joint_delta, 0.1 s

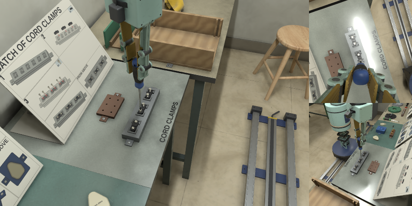R joints 43 40 93 -1 47 73, 629 -571 215, -1 -1 -100, -90 44 1, 32. Torso joints 145. Camera 394 28 726, 21 -67 -71, -96 -29 0

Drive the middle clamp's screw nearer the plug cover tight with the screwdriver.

R501503500506496699468
